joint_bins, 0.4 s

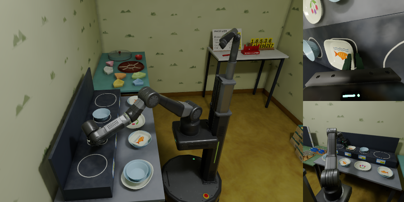R joints -30 63 41 -25 91 -148, 705 191 129, 1 -48 -88, -1 88 -48, 13. Torso joints 410. Base. Camera 439 1198 1055, -7 -84 -54, -100 8 -1

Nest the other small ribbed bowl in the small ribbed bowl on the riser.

124 112 137 141 129 133 29 128 128 128 128
